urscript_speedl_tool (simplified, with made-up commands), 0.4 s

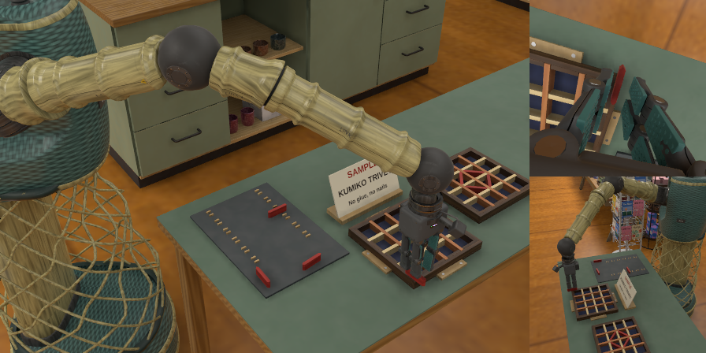R 285 909 927, 2 100 0, -83 1 -56, 23. Base. Camera 982, -2 59 81, 100 3 0

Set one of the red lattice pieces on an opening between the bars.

speedl(in_tool([-0.001, -0.002, 0.034, -0.03, 0.01, -0.07]), a=5)
rq_move(203)
set_base([0.000, 0.000, 0.000])
